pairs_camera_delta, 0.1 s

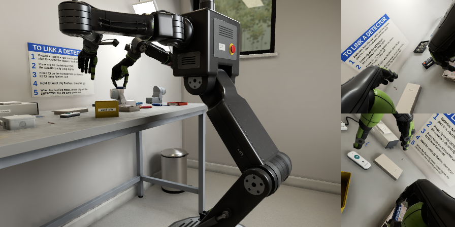R -258 -149 1226, 1 99 11, -97 -2 26, 19, tips 15 24 124, 15 71 125, 7 45 62, -10 43 55, -22 42 50. L -383 -188 1138, -17 92 36, 44 40 -81, 96, tips 15 12 123, 21 -106 124, 4 -106 126, -13 -107 122, -27 -103 103. Base. Camera 988, -1 -99 -12

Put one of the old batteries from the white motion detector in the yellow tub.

R: position x=-11 y=+7 z=-59 rotation rx=-0.1 ry=-11.9 rz=-1.5 grip=-15 thumb thumb_x=+1 thumb_y=+13 thumb_z=-3 index index_x=+2 index_y=-11 index_z=-2 middle middle_x=+0 middle_y=+0 middle_z=+0 ring ring_x=+0 ring_y=+0 ring_z=+0 little little_x=+0 little_y=+0 little_z=+0 | L: position x=-29 y=-1 z=-46 rotation rx=+0.4 ry=-0.9 rz=-0.5 thumb thumb_x=+0 thumb_y=+0 thumb_z=+0 index index_x=+0 index_y=+0 index_z=+0 middle middle_x=+0 middle_y=+0 middle_z=+0 little little_x=-1 little_y=-2 little_z=-1 | base forward=+0 left=+0 turn_left=+0.0
